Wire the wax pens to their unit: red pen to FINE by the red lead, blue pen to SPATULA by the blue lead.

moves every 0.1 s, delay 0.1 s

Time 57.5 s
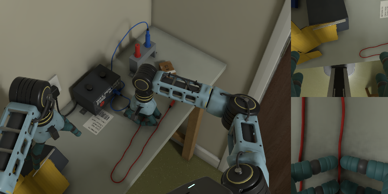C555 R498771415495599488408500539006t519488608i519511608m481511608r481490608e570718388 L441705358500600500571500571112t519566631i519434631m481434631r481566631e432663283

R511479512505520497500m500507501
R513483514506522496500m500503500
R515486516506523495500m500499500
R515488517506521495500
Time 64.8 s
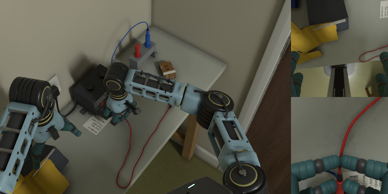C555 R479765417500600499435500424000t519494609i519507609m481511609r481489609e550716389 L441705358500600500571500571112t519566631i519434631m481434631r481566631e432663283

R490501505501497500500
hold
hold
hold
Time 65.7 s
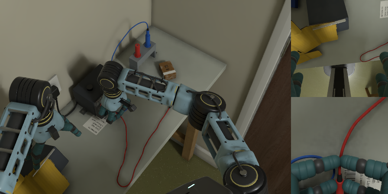C555 R474767420499600500440500420000t519494609i519507609m481511609r481489609e545715389 L441705358500600500571500571112t519566631i519434631m481434631r481566631e432663283

R493499504
R493499504
R493499504
R494499504m500496497r500504497
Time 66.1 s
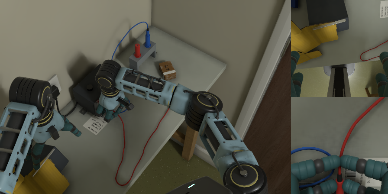C555 R472767421499600501440500420000t519494609i519507609m481511609r481489609e542715388 L441705358500600500571500571112t519566631i519434631m481434631r481566631e432663283

Rt500504497i500494496
R497499501t500503498i500495497
hold
hold
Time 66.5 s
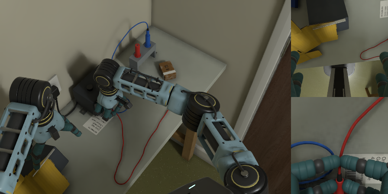C555 R471767422498600501440500420000t519494609i519507609m481511609r481489609e540715388 L441705358500600500571500571112t519566631i519434631m481434631r481566631e432663283

hold
Rt500502498i500496497m500497498r500503498
Rt500497499i500501498m500501499r500499499
Rt500492499i500507499m500504500r500496500
Rt500491500i500508500m500505501r500495501
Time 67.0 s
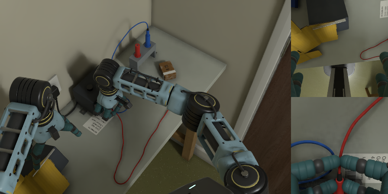C555 R470767423498600502440500420000t519493609i519508609m481511609r481489609e540715388 L441705358500600500571500571112t519566631i519434631m481434631r481566631e432663283

Ri500507501m500505501r500495501
Rt500496500m500503500
Rm500501500r500499500
hold
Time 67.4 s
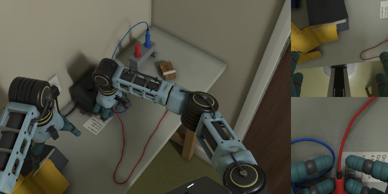C555 R470767423498600501440500420015t519485609i519515609m481516609r481484609e540715388 L441705358500600500571500571112t519566631i519434631m481434631r481566631e432663283

R501500498499500500500
R502502497499500499500
R502503496t500505500i500495500m500495500r500505500
R502502497499500499500
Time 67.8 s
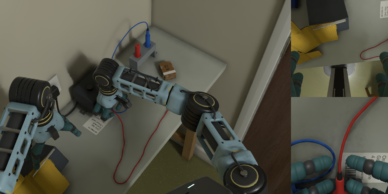C555 R470767423499600501440500420016t519484609i519516609m481516609r481484609e540715388 L441705358500600500571500571112t519566631i519434631m481434631r481566631e432663283

Rt500505500i500495500m500495500r500505500
Rt500505500i500495500m500495500r500505500
Rt500505501i500495500m500501500r500500499
Rt500505500i500495499r500499499
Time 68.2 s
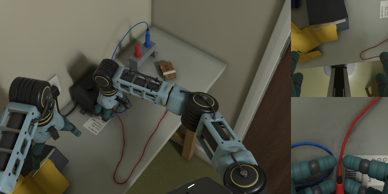C555 R471768422500600500440500420005t519490609i519510609m481512610r481488610e540715388 L441705358500600500571500571112t519566631i519434631m481434631r481566631e432663283

Rt500505500i500495500m500501499
Rt500505499i500496499
Rt500502500i500499499
Rt500506494i500490492m500490494r500510494
Rt500511489i500482483m500483486r500517486
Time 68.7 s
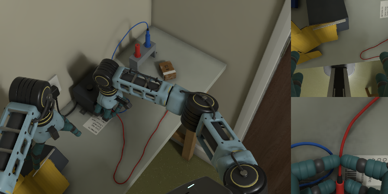C555 R471768422500600500440500420000t519494611i519508611m481513609r481487609e539715388 L441705358500600500571500571112t519566631i519434631m481434631r481566631e432663283

Rt500514485i500478477m500479480r500521481
Rt500513487i500480479m500480481
Rt500513489i500481481m500481482r500519483
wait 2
R498499500
R496499501t500512489
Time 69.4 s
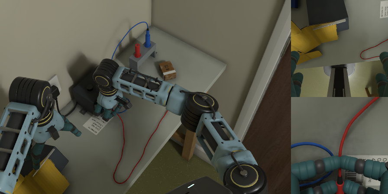C555 R471768422500600500440500420000t519496608i519505608m481511608r481491607e539715388 L441705358500600500571500571112t519566631i519434631m481434631r481566631e432663283

R494499503
R492500505
R492500505
R493500504
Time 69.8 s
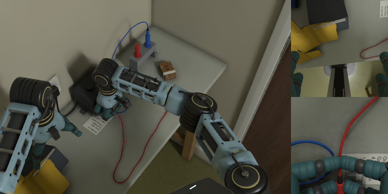C555 R470768423499600500440499420000t519496608i519505608m481511608r481491607e537714387 L441705358500600500571500571112t519566631i519434631m481434631r481566631e432663283

R494500503
hold
hold
hold
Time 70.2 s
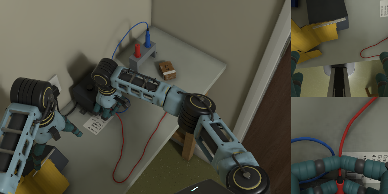C555 R469768423499600500440500420000t519496608i519505608m481511608r481491607e536714386 L442705357500600500571500571112t519566631i519434631m481434631r481566631e433663283

R498500501
R501499498r500518483
R502499498t500506493i500487488m500486488r500513489
Rt500495499i500501497m500498497r500501497
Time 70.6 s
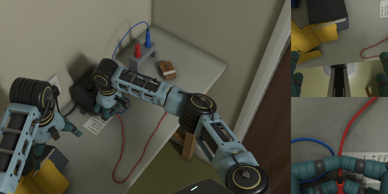C555 R470768423499600500440500420000t519496608i519505608m481511608r481491607e537715387 L441705358500600500571500571112t519566631i519434631m481434631r481566631e433663283

Rt500487501i500512501m500507501r500492501
Rt500486502i500514501m500508501r500491501
Rt500488502i500513502m500508502r500491502
Rt500496501i500506501m500504501r500496501
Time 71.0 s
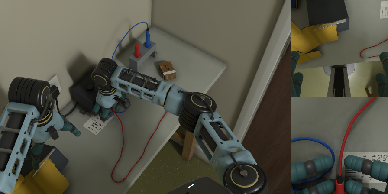C555 R469768423499600500440499420017t519483609i519515609m481516608r481484608e538715387 L441705358500600500571500571112t519566631i519434631m481434631r481566631e432663283

hold
R501498498t500502500e499495501
R504491497t500501500i500499500e503494503
R507483496500501500500
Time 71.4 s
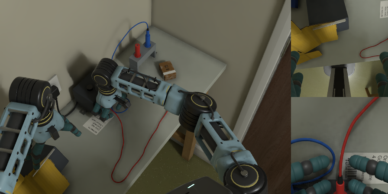C555 R470768423499600500440500420022t519481609i519519609m481519609r481481609e538714387 L441705358500600500571500571112t519566631i519434631m481434631r481566631e432663283

R513476496500505500500
R518473497500511500500
R523474498500517500500
R527477500500522500500
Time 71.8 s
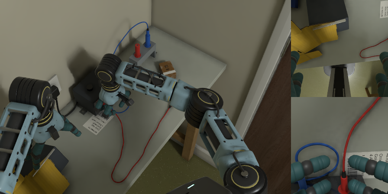C555 R474761422499600500435500424021t519481609i519518609m481519609r481481609e542712389 L441705358500600500571500571112t519566631i519434631m481434631r481566631e432663283

R530481502500524499500
R532484504500525499500
R533488505500525499500
R534490506500526500500
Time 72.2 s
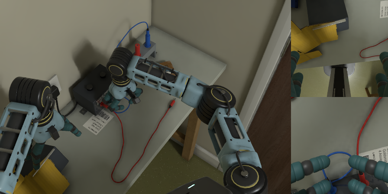C555 R483755424500600501417500444021t519481609i519518609m481519609r481481609e551711391 L441705358500600500571500571112t519566631i519434631m481434631r481566631e432663283

R535493506499526500500
R535495506499526500500
R535497506500525500500
R535499507500525500500
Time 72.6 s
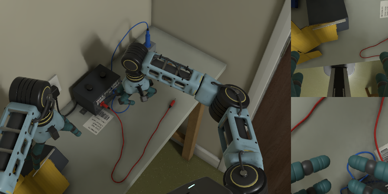C555 R494753426499600500405499469021t519481609i519518609m481519609r481481609e560711391 L441705358500600500571500571112t519566631i519434631m481434631r481566631e432663283

R535501507500525499500
R535501507500525500500
R535503506500525500500
R535504506500526500500
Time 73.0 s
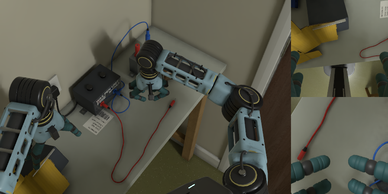C555 R505753429500600501400500496021t519481609i519518609m481519609r481481609e569711390 L441705358500600500571500571112t519566631i519434631m481434631r481566631e432663283

R534505506500526499500
R534507506500526499500
R533509506500525500500
R532512505500525500500
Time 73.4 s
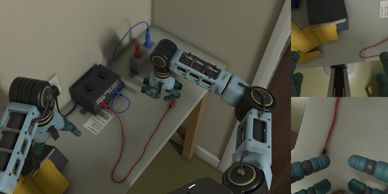C555 R516755431500600501403500524021t519481609i519518609m481519609r481481609e578710389 L441705358500600500571500571112t519566631i519434631m481434631r481566631e432663283

R527514504500523500500
R520516502500520500500
R512512501500513500500
hold
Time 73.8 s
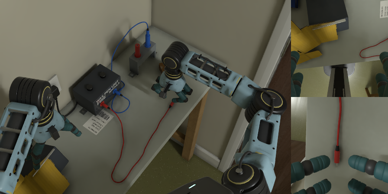C555 R524760433500600500412500547021t519481609i519518609m481519609r481481609e585709386 L441705358500600500571500571112t519566631i519434631m481434631r481566631e432663283

R502502499
hold
hold
hold
R497508494e498499501
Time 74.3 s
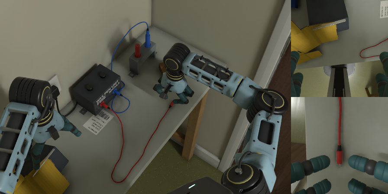C555 R525761433500600500414500550021t519481609i519518609m481519609r481481609e586709386 L441705358500600500571500571112t519566631i519434631m481434631r481566631e432663283

R494516490
R493524486500501500500
R493527486
R495524489
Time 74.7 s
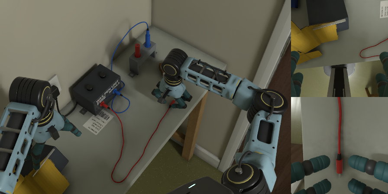C555 R523766431500600500414500551021t519481609i519518609m481519609r481481609e586709386 L441705358500600500571500571112t519566631i519434631m481434631r481566631e432663283

R496520492
R498516496
R499513497
R500509499
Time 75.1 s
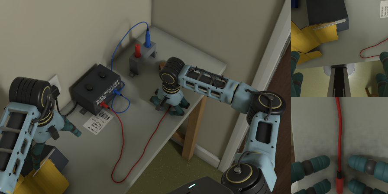C555 R522773428500600500414500551021t519481609i519518609m481519609r481481609e585711385 L441705358500600500571500571112t519566631i519434631m481434631r481566631e432663283

hold
hold
Rt500505500i500495500m500495500r500505500
hold
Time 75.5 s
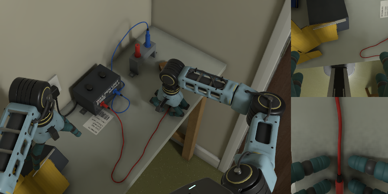C555 R522774428500600500414500551020t519482609i519518609m481519609r481481609e585712385 L441705358500600500571500571112t519566631i519434631m481434631r481566631e432663283

hold
Rt500504501i500496501m500496501r500504501
Rt500504501i500496501m500496501r500504501
Rt500504501i500496501m500496501r500504501
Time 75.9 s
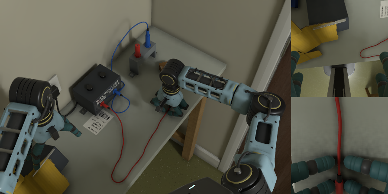C555 R522774428500600500414500551010t519487608i519513608m481514608r481486608e585712385 L441705358500600500571500571112t519566631i519434631m481434631r481566631e432663283

Rt500504501i500496501m500496501r500504501
Rt500504500i500496500m500501500r500499500
Rt500505500i500495500
Rt500505500i500495500
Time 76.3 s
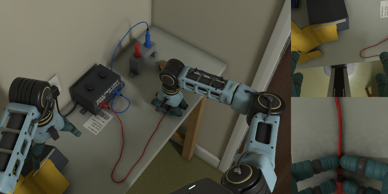C555 R522774428500600501414500551000t519493609i519508609m481512609r481488609e585712385 L441705358500600500571500571112t519566631i519434631m481434631r481566631e432663283

Rt500505500
Rt500501499i500498499m500498499r500502499
Rt500502498i500495497m500495498r500505498
Rt500504496i500493495m500493496r500507496
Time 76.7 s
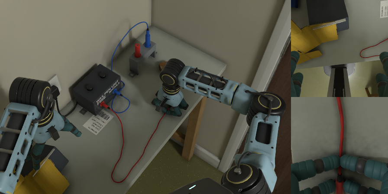C555 R522774428499600500414500551000t519494609i519508609m481512609r481488608e585712385 L441705358500600500571500571112t519566631i519434631m481434631r481566631e432663283

R501501498m500493496
R501496498r500506497
R501489498
R500478499
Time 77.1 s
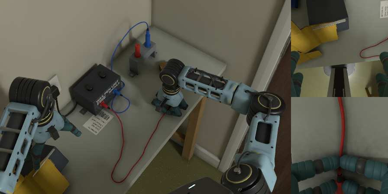C555 R522774428500600500414500551000t519494609i519507609m481510608r481490608e585712385 L441705358500600500571500571112t519566631i519434631m481434631r481566631e432663283

R500471499t500503498i500495497m500496498r500504498
R500475499m500497498r500503498
hold
hold
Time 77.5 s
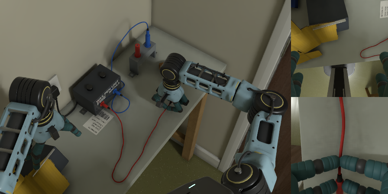C555 R522767428500600500414500551000t519494609i519507609m481511608r481489608e586710385 L441705358500600500571500571112t519566631i519434631m481434631r481566631e432663283

hold
Rm500495497r500504497
Rt500504498i500494497r500505497
R500494499499503500500t500504497i500493495m500494496
R499486501497507501500t500503498i500495497m500496498r500504498
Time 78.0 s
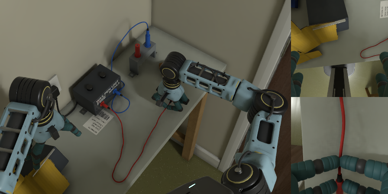C555 R522766429500600500414500551000t519494609i519507609m481511608r481489608e586710386 L441705358500600500571500571112t519566631i519434631m481434631r481566631e432663283

R499478503495513503500m500497498r500503498
R498473505494518505500
R498472507493521507500
R498471509492523508500
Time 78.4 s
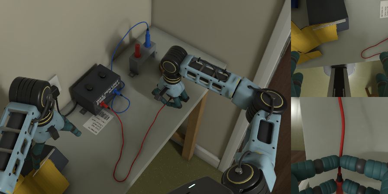C555 R522761429497600496420500560000t519494609i519507609m481511609r481489609e585709386 L441705358500600500571500571112t519566631i519434631m481434631r481566631e432663283

R498473510491523509500
R498473511491522510500
R497474512492522511500
R496474513492521512500
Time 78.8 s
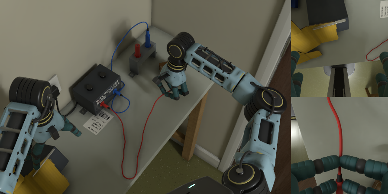C555 R521753433486598489438500578000t519494609i519507609m481511609r481489609e584708387 L441705358500600500571500571112t519566631i519434631m481434631r481566631e432663283

R496475514493521513500
R495476515493521514500
R495477515494520515500
R494478516495520515500
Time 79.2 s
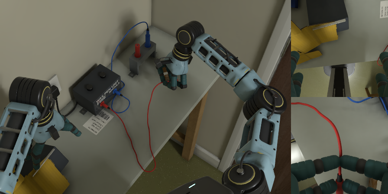C555 R519745437470594485457500590000t519494609i519507609m481511609r481489609e584707387 L441705358500600500571500571112t519566631i519434631m481434631r481566631e432663282

R494478517496520516500
R494479517496519517500
R493480518497519518500
R493481518498519518500
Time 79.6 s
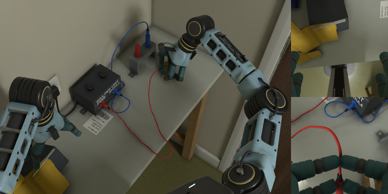C555 R517738443452587489478500598000t519494609i519507609m481511609r481489609e585706387 L441705358500600500571500571112t519566631i519434631m481434631r481566631e432663282

R492482518499519518500
R491482518500518519500
R490483519501518519500e512498494
R490484519502517520500e512496495
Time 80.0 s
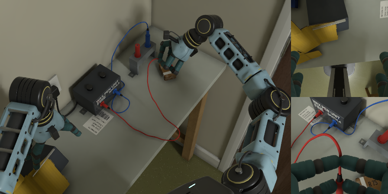C555 R514732450434575498498500600000t519494609i519507609m481511609r481489609e588706385 L441705358500600500571500571112t519566631i519434631m481434631r481566631e432663282

R489486519503517520500
R489487519504517520500
R488488519504517520500
R487488520505517520500
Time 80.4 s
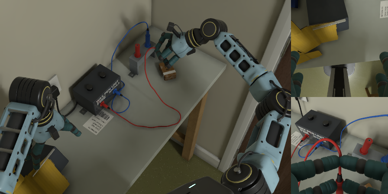C555 R510727456421560513517500599000t519494609i519507609m481511609r481489609e592705383 L441705358500600500571500571112t519566631i519434631m481434631r481566631e432663282

R486489520506517520500r500504498
R485491520507516520500m500496497r500504497
R483493519508516519500t500504497i500494496m500495497r500505497
R482494519509516519500m500494496r500506496
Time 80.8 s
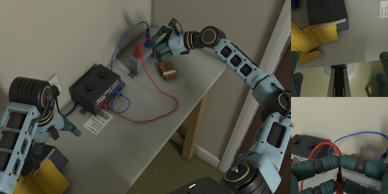C555 R505723464414541531534500594000t519494609i519507609m481511609r481489608e594706382 L441705358500600500571500571112t519566631i519434631m481434631r481566631e432663282

R481495518510516519500m500495497r500505497
R480497518511515519500t500503498i500496497m500497498r500503498
R480499518512515518500
R479502518511513516500
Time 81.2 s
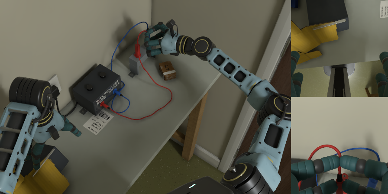C555 R499721471414519548549500587000t519494609i519507609m481511609r481490608e592711382 L441705358500600500571500571112t519566631i519434631m481434631r481566631e432663282

R481504516509511512500
R482506513
R486505509
Ri500495497m500496498r500504498
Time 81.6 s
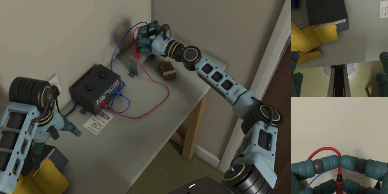C555 R493722477419502559559500581000t519494609i519507609m481511609r481489608e584723382 L441705358500600500571500571112t519566631i519434631m481434631r481566631e432663283

Ri500494496m500495497r500505497
Rt500504497
hold
Rt500503498i500495497m500497498r500503498
